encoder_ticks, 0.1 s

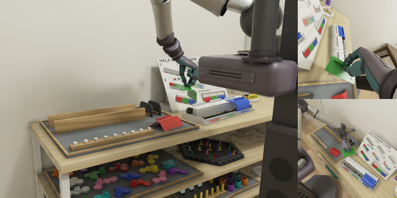R joints -40 64 -54 100 16 49 103, 482 -100 165, 3 -2 -100, -40 -91 0, 0, tips 14 39 124, 24 53 125, 6 54 125, -10 43 56, -22 42 51. Torso joints 771. Base. Camera -451 721 369, 82 -53 -22, -55 -84 1
1594,2771,1438,3185,2234,2607,3221,0,14,39,124,24,53,125,6,54,125,-10,43,56,-22,42,51,771,0,0,2048

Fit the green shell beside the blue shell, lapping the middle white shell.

1706,2801,1421,3134,2277,2705,3280,0,16,50,120,22,47,123,6,48,123,-10,43,55,-21,42,51,771,0,0,2048
